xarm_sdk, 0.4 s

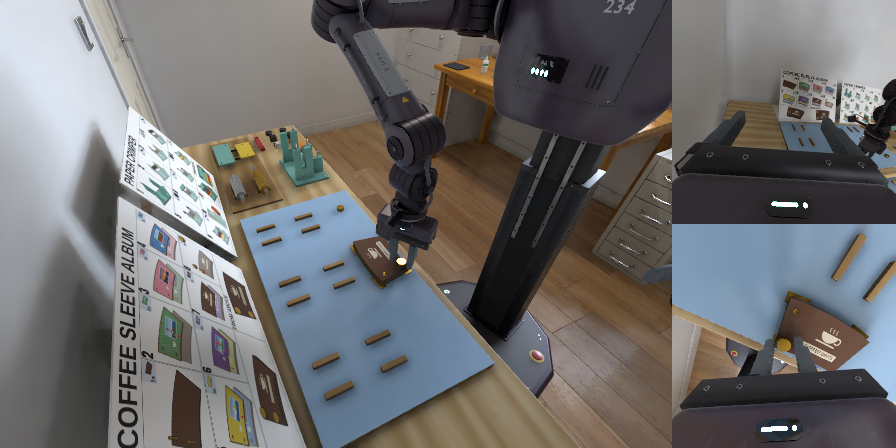R 388 -96 48, 0 0 -100, 30 -95 0, 29. L 402 295 270, 86 -51 -7, -49 -86 14, 110. Base. Camera 803 205 571, -47 -60 -64, -77 64 -3
right.set_servo_cartesian([387.6, -96.1, 48.1, 180.0, 0.3, 17.5])
right.set_gripper_position(221)
left.set_servo_cartesian([402.2, 295.1, 270.3, 117.1, -81.0, 32.6])
left.set_gripper_position(850)
base.move(0.0, 0.0, 0.0)

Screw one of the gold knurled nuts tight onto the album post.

right.set_servo_cartesian([387.7, -96.4, 48.1, 180.2, 0.2, 66.8])
left.set_servo_cartesian([402.1, 294.7, 270.5, 117.0, -81.0, 32.8])
base.move(0.0, 0.1, 0.0)
